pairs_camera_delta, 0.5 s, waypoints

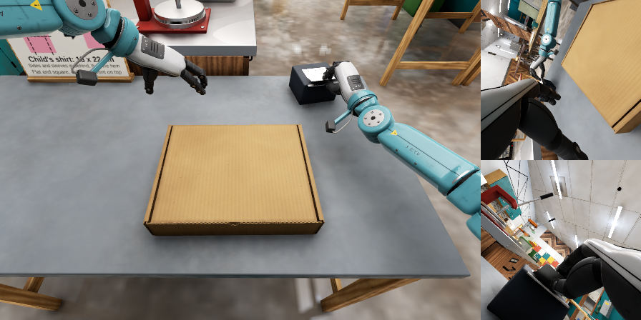R 248 -231 675, -15 -29 94, -11 -94 -31, 0, tips 15 40 123, 21 51 124, 4 51 124. L -146 -161 538, -3 27 96, -100 4 -4, 96, tips 15 12 123, 21 -106 124, 4 -106 125. Base. Head 0 52. Camera 487, 0 -62 -79

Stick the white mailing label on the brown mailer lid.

R: position x=+0 y=-6 z=-8 thumb thumb_x=+1 thumb_y=+10 thumb_z=-4 index index_x=-1 index_y=-8 index_z=-3 middle middle_x=+1 middle_y=-3 middle_z=-2 | L: position x=+0 y=+0 z=+0 grip=-1 thumb thumb_x=+0 thumb_y=-1 thumb_z=+1 index index_x=+0 index_y=+0 index_z=+0 middle middle_x=+0 middle_y=+0 middle_z=+0 | base forward=+0 left=+0 turn_left=+0.0
